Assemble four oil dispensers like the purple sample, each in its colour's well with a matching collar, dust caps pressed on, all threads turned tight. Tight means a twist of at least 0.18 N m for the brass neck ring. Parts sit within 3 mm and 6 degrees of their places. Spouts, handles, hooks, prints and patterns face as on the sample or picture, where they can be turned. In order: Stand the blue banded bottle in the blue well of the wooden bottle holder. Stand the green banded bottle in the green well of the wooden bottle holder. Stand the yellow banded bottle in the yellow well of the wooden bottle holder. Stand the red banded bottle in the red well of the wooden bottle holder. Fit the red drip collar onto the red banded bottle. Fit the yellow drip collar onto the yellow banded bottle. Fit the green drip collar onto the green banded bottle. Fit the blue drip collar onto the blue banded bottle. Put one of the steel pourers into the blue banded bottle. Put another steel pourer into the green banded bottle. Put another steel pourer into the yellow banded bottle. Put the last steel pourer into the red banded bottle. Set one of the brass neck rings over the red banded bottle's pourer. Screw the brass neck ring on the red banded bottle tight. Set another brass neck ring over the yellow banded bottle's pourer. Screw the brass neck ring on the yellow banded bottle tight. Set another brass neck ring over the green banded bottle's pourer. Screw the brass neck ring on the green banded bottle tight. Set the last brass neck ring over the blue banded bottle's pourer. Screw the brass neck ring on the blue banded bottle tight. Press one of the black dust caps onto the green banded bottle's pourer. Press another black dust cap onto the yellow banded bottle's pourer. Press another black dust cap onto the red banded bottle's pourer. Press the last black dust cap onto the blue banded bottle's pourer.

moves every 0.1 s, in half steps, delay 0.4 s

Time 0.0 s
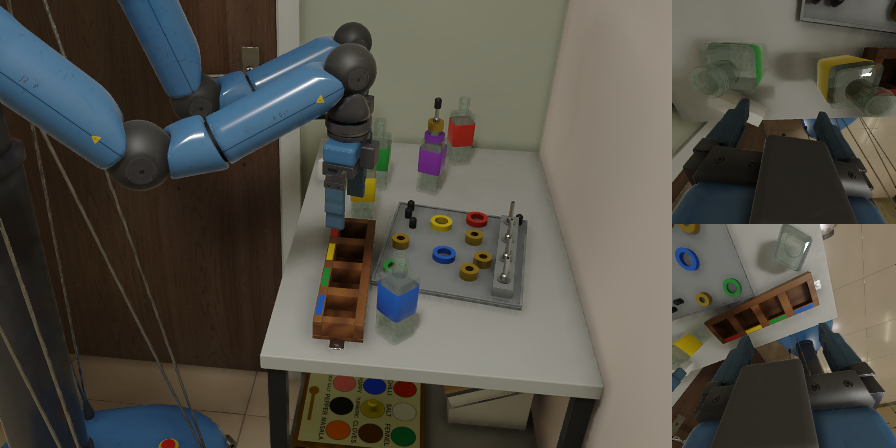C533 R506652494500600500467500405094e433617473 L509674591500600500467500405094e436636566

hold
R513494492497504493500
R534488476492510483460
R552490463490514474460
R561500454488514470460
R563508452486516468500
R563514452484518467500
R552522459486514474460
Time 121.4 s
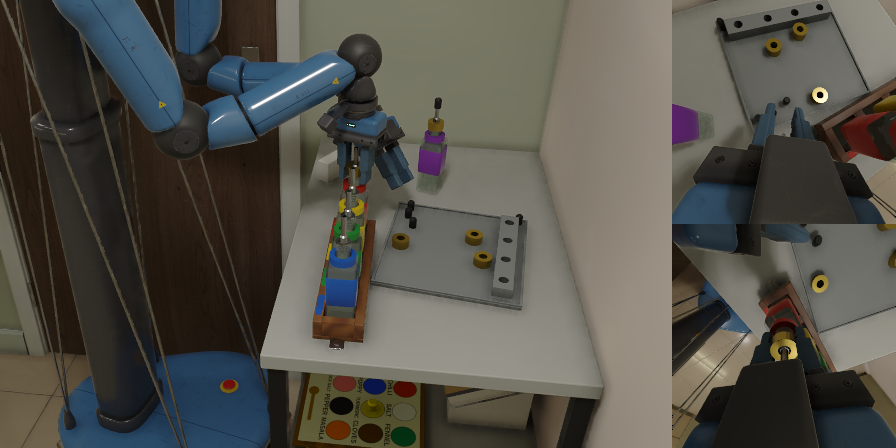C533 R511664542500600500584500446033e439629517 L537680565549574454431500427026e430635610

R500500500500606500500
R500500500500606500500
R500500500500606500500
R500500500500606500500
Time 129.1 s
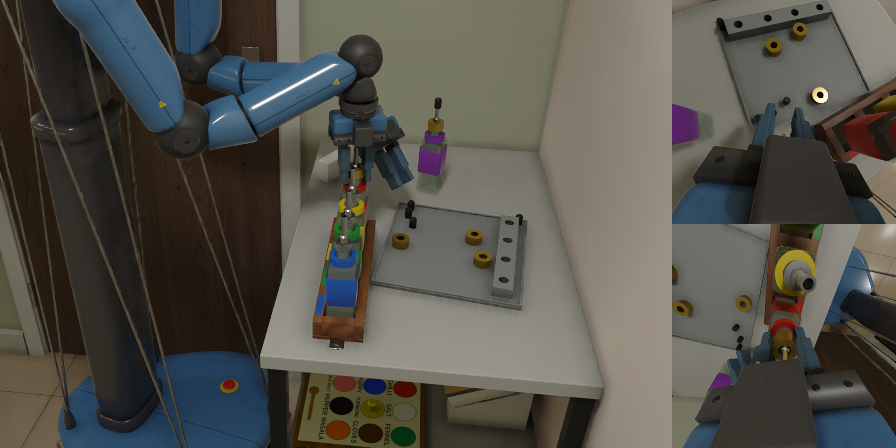C533 R511664542500600500401500486033e439628517 L537680565549574454431500427026e430635610

R500500500500560500500
R500500500500520500500
hold
hold
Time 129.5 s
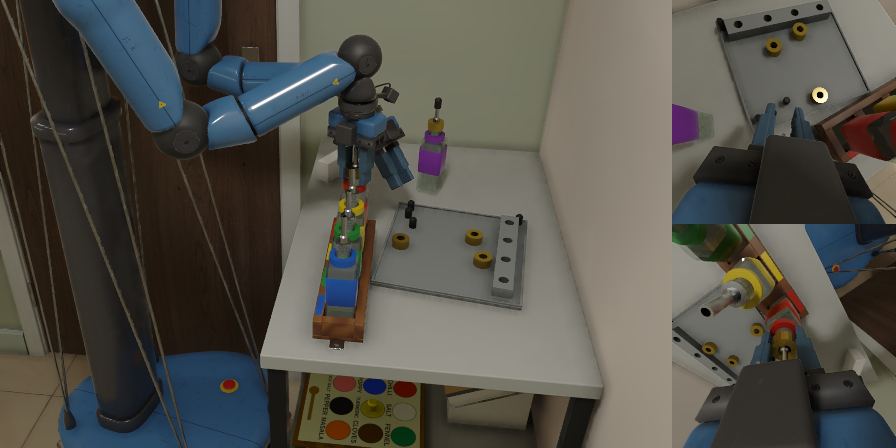C533 R511664542500600500422500563033e439629517 L537680565549574454431500427026e430635610

hold
hold
hold
R500498502500456500500
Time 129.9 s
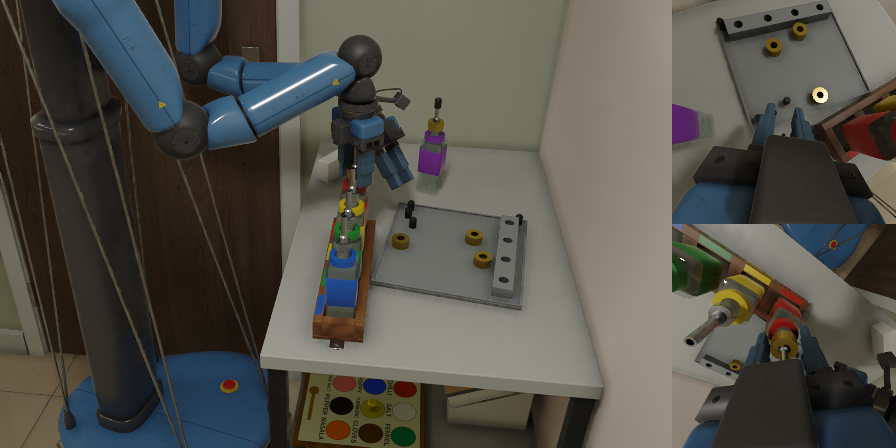C533 R511664542500600500442500581045e439629517 L537680565549574454431500427026e430635610

R500498502500410500500
R500500500500396500500
R498500500500394500500
R498498500500394500500
R500498500500394500500
R500500500500394500500
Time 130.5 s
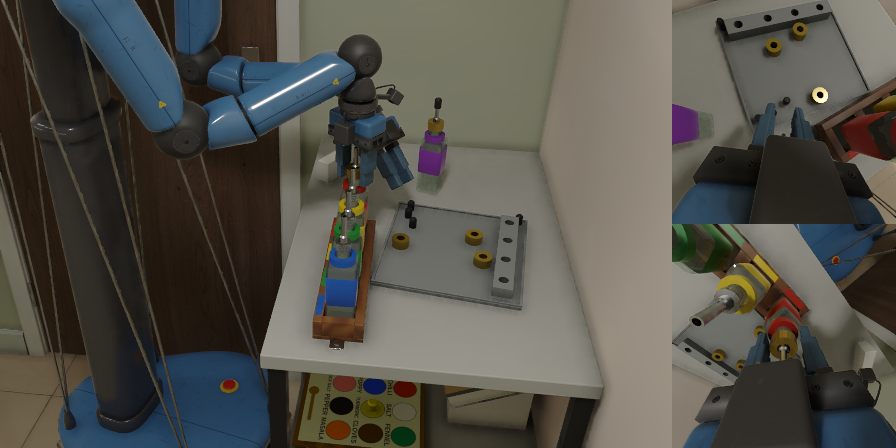C533 R511664542500600500418500557045e439629517 L537680565549574454431500427026e430635610

R500500500500396500500
R500498500500396500500
R500498500500394500500
R500500500500394500500
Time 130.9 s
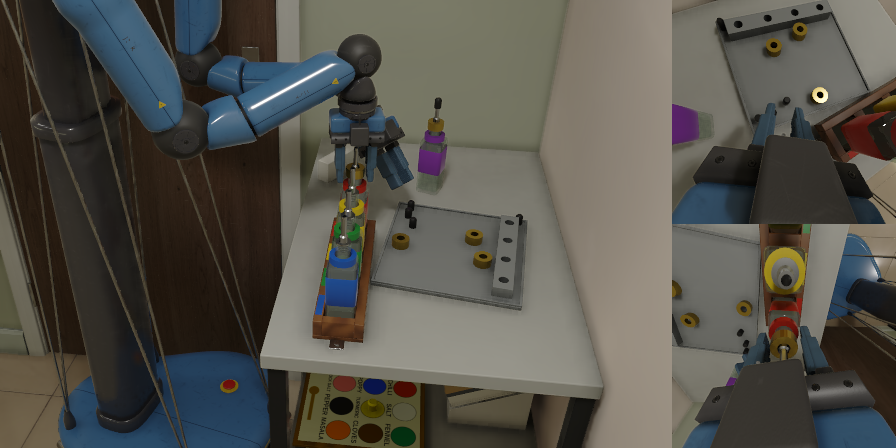C533 R511664542500600500402500479045e439629517 L537680565549574454431500427026e430635610

R500500500500394500500
R500498500500394500500
R500498500500396500500
R500498500500396500500
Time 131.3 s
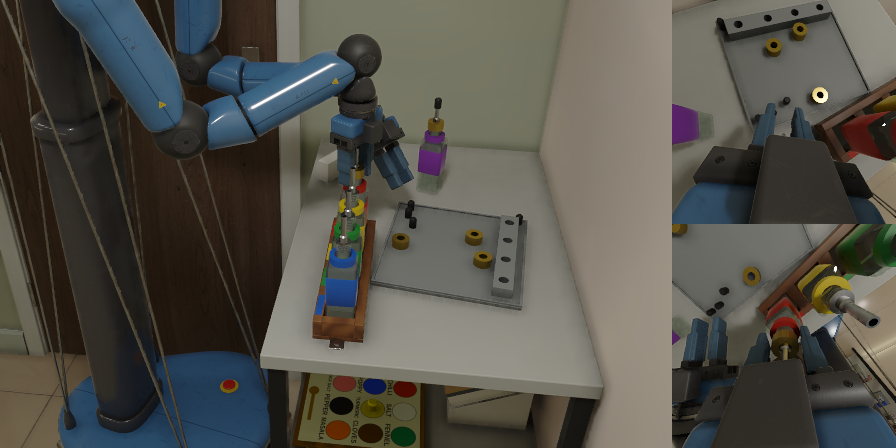C533 R511664542500600500448500415045e439629517 L537680565549574454431500427026e430635610

R500500500500394500500
R500500500500394500500
R498500500500394500500
R498498500500394500500
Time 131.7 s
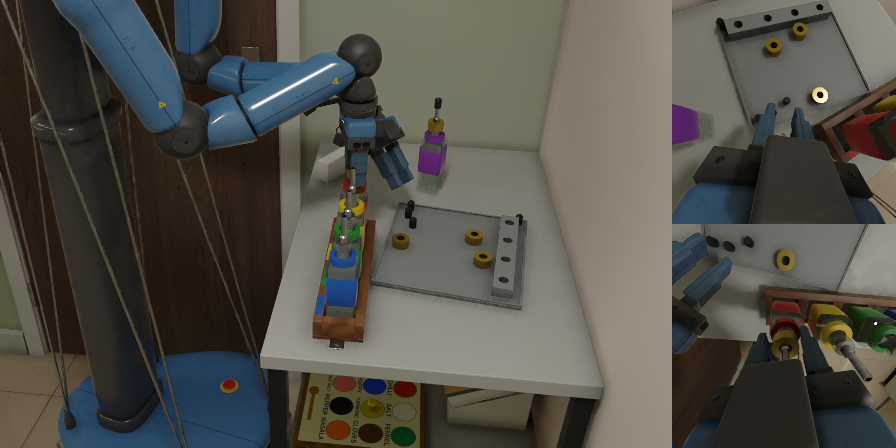C533 R511664542500600500526500403045e439629517 L537680565549574454431500427026e430635610

R500498500500394500500
R500498500500396498500
R500500500500396498500
R500500500500394500500
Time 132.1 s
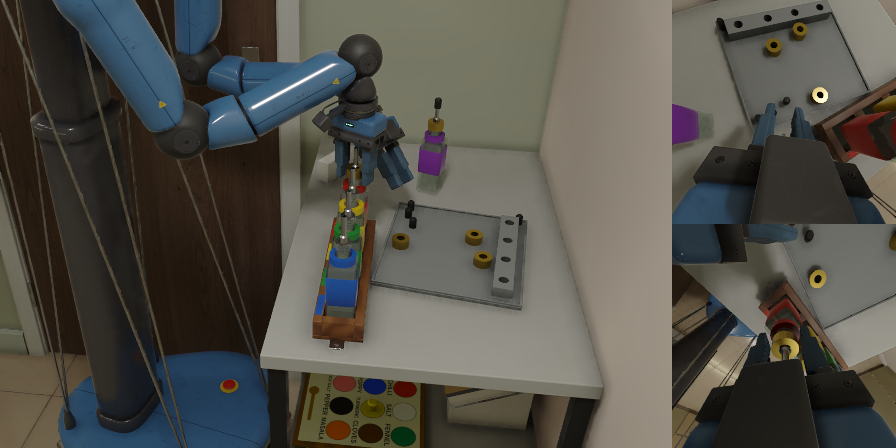C533 R511664542500600500588500452045e439629517 L537680565549574454431500427026e430635610

R500498500500394500500
R500498500500396500500
R500500500500394500476
R500500500500394500500
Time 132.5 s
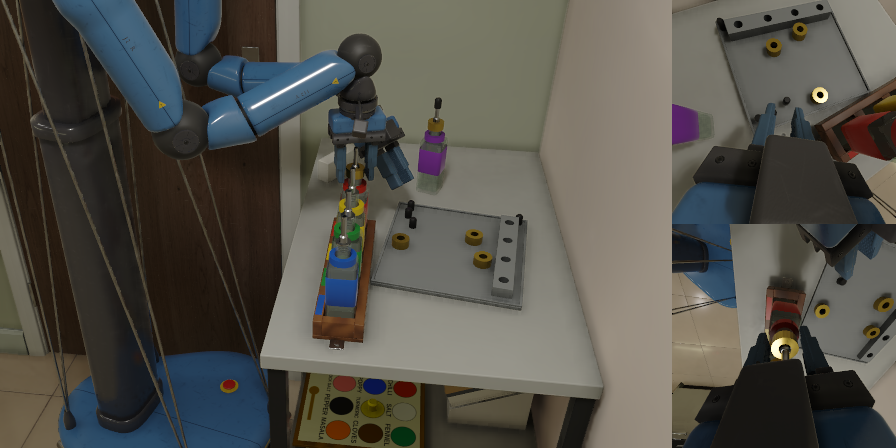C533 R511664542500600501595500531045e439629517 L537680565549574454431500427026e430635610

R500498500500402500500
R498498500500440500500
R498500500500488498500
R500500500500542500500
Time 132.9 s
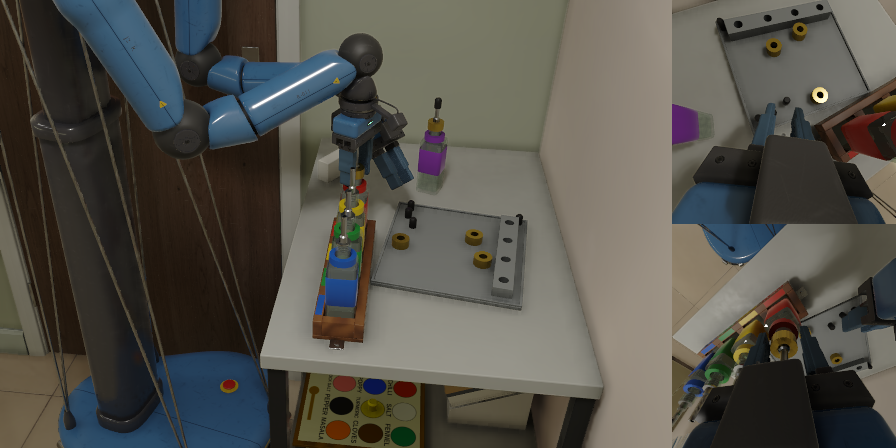C533 R511664542499600500543500590045e439628517 L537680565549574454431500427026e430635610

R500500500500586500500
R500500500500602500500
R500500500500604500500
R500500500500606500500
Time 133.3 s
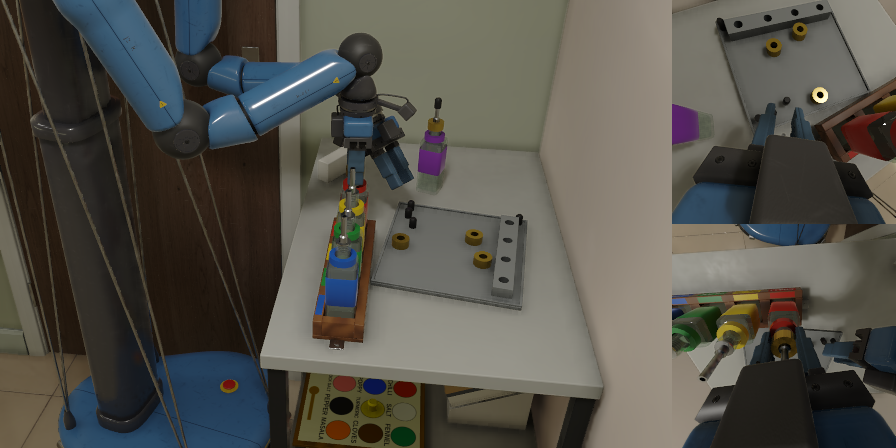C533 R511663542500600500499500600033e439629517 L537680565549574454431500427026e430635610

R500500500500606500500
R500500500500606500500
R500500500500606500500
R500500500500606500500
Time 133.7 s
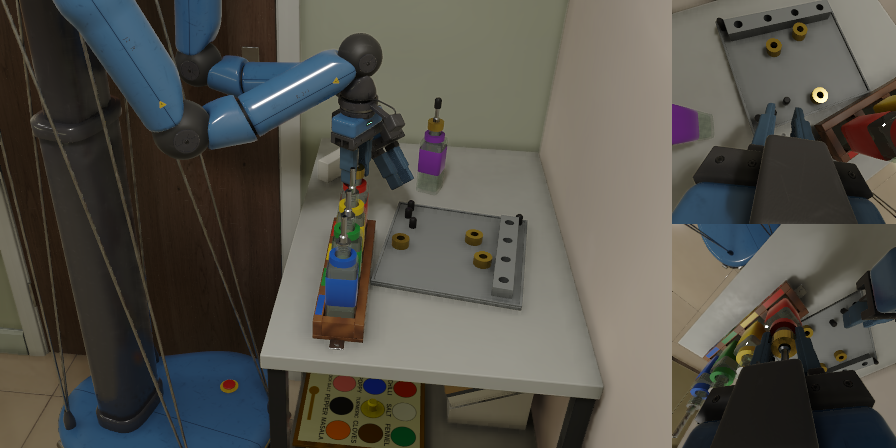C533 R511663542500600500565500576033e439629517 L537680565549574454431500427026e430635610

R500500502500606502500
R498500502500604502500
R498500500500604500500
R498500500502606500500
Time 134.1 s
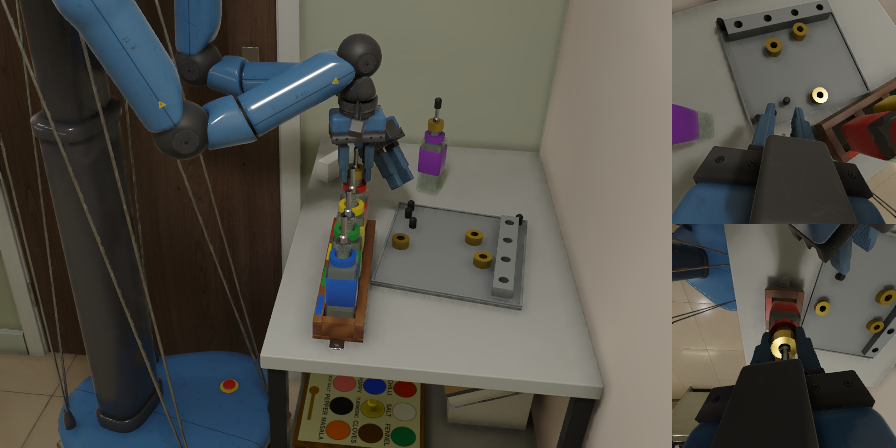C533 R511664542500600500600500504033e439629517 L537680565549574454431500427026e430635610

R500500500502606500500
R500500502502606500500
R500500502500606500500
R500500502502606500500
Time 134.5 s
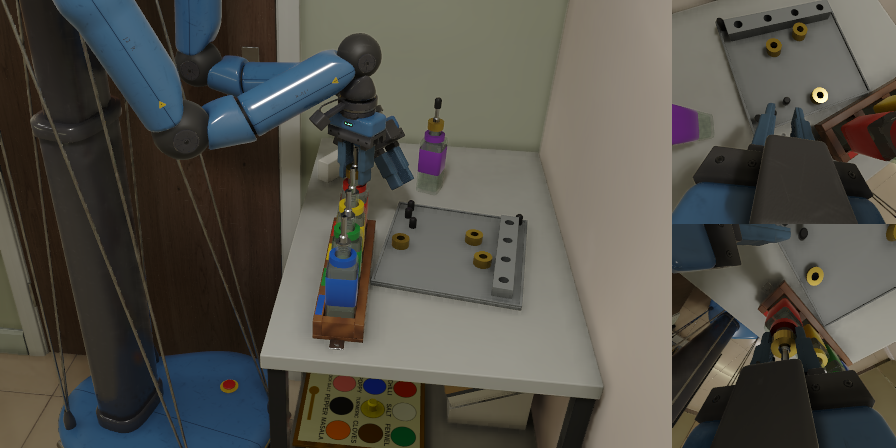C533 R511664542501600500572499431033e439629517 L537680565549574454431500427026e430635610

R500500500502606500500
R500500500502606500500
R500500502502604500500
R500500502500604500500
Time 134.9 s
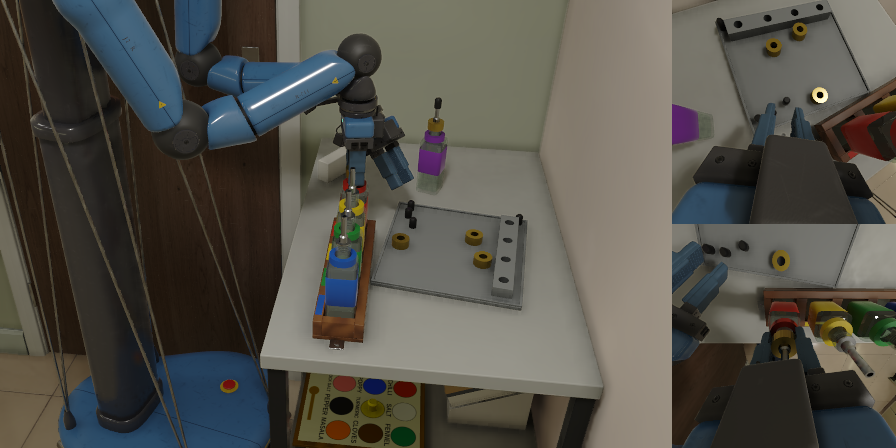C533 R511664542500600499499499400033e439629517 L537680565549574454431500427026e430635610

R500500502500606500500
R498500500500606498500
R498500500500606498500
R500502500500606500500
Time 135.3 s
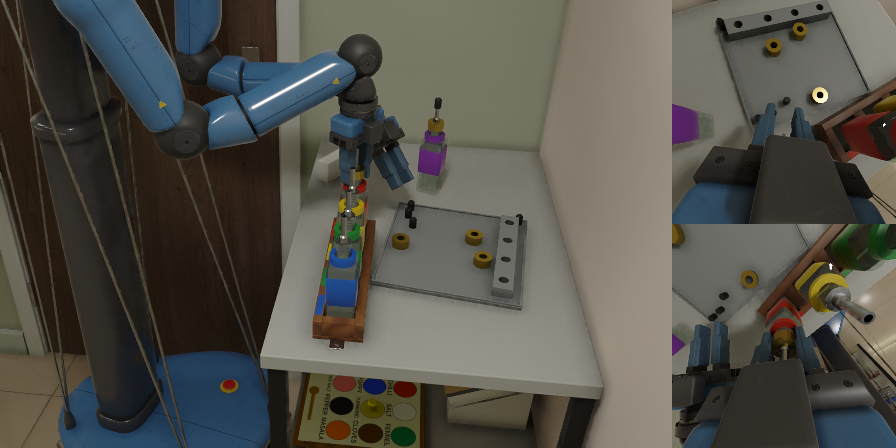C533 R511664542500600500427500432033e439628517 L537680565549574454431500427026e430635610

R500502500500606500500
R500500500500606500500
R500500500500598500512
R500500502500560500500
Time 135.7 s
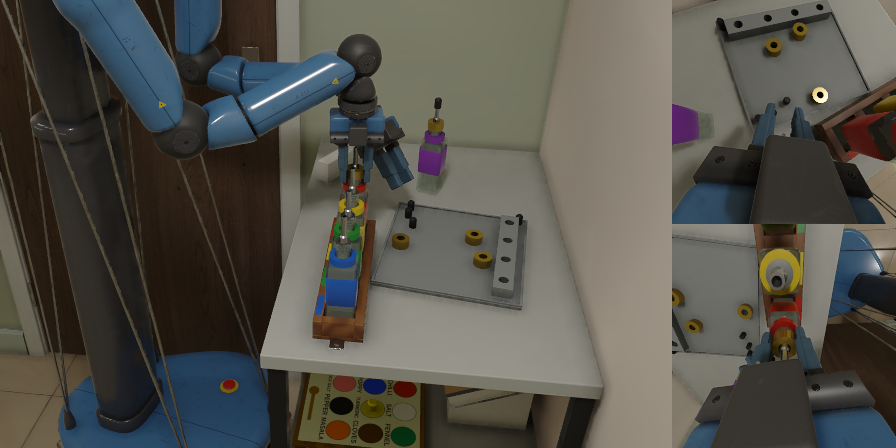C533 R511664542500600500400500506033e439629517 L537680565549574454431500427026e430635610

R500500502500520500500
hold
R500500500
hold
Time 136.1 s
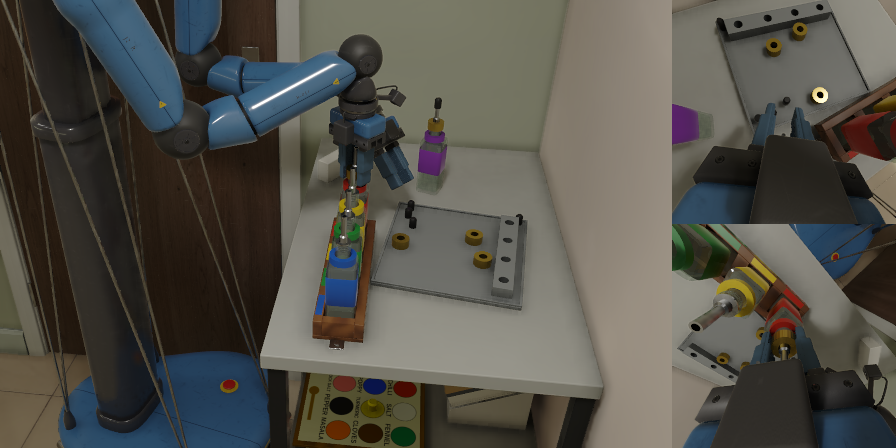C533 R511664542500600500434500576033e439628517 L537680565549574454431500427026e430635610

hold
R500500500500456500500
R500498500500410500500
R500498500500396500500
R498498500500396500500
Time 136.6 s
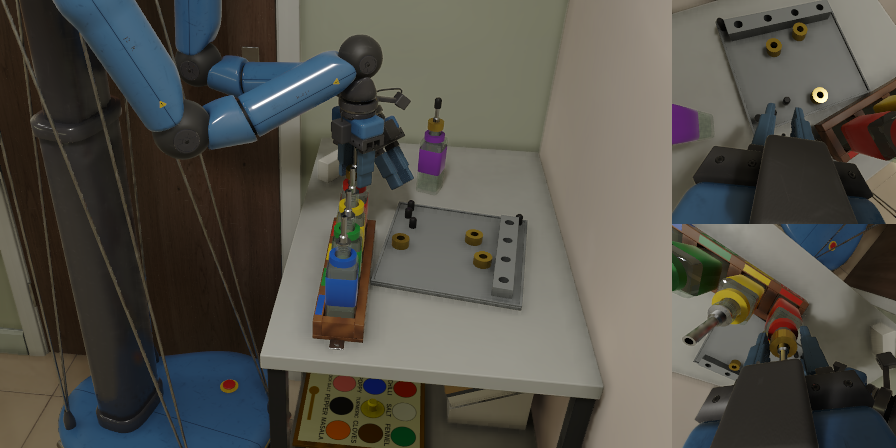C533 R511664542500600500441500581045e439628517 L537680565549574454431500427026e430635610

R498500500500394500500
R500500500500394500500
R500500500500394500500
R500498500500394500500
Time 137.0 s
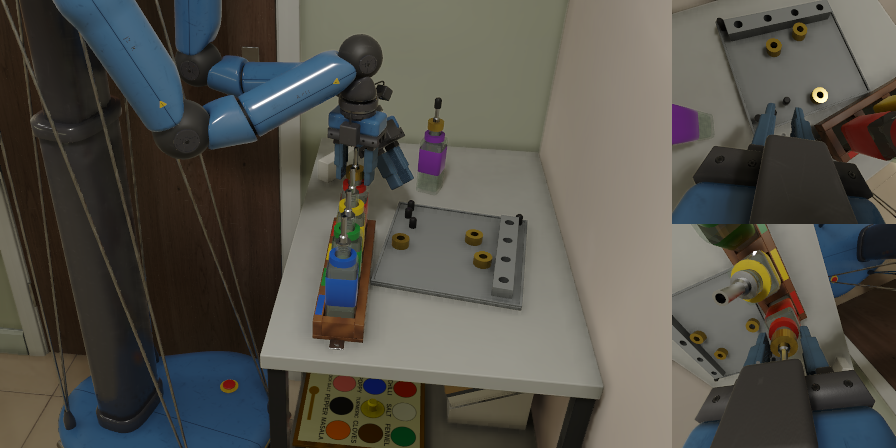C533 R511664542500600500405500530045e439628517 L537680565549574454431500427026e430635610

R500498500500396500500
R500498500500396500500
R500500500500394500500
R500500500500394500500
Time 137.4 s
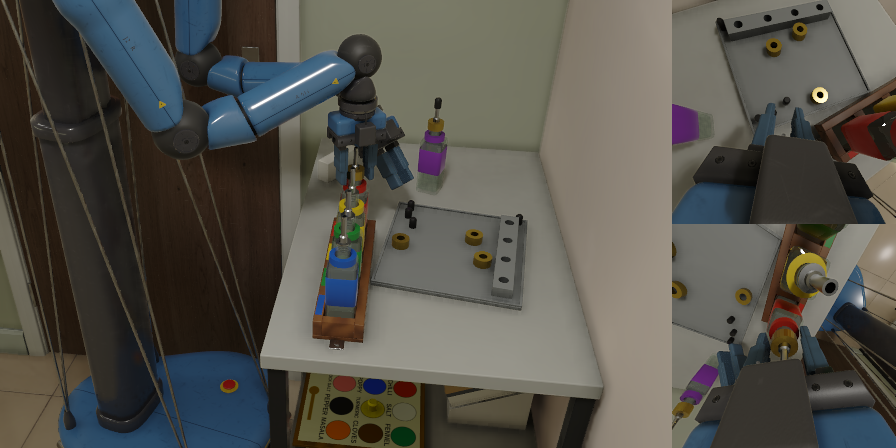C533 R511664542500600500413500451045e439629517 L537680565549574454431500427026e430635610

R500500500500394500500
R500498500500396500500
R498498500500396500500
R500498500500394500500
